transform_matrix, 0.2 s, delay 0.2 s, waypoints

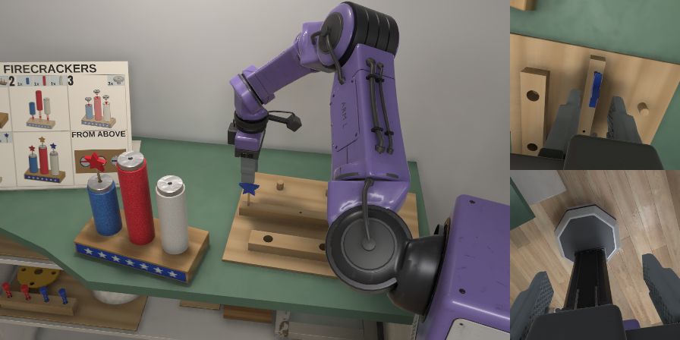R 325 -109 362, 0 0 -100, 0 -100 0, 94. L 458 547 134, 0 0 -100, 98 19 0, 30. Base. Camera -399 226 894, 73 26 -64, 36 -93 3
right matrix: 1.000 0.000 -0.001 0.325 0.000 -1.000 0.001 -0.109 -0.001 -0.001 -1.000 0.362; gripper: 0.094
left matrix: -0.192 0.981 0.002 0.458 0.981 0.192 0.003 0.547 0.002 0.003 -1.000 0.134; gripper: 0.030
base: 0.000 0.000 0.000

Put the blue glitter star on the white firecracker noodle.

right matrix: 1.000 -0.001 -0.002 0.325 -0.001 -1.000 0.000 -0.108 -0.002 0.000 -1.000 0.362
left matrix: -0.191 0.981 0.003 0.458 0.981 0.191 0.003 0.547 0.003 0.004 -1.000 0.090
base: 0.001 0.000 0.001
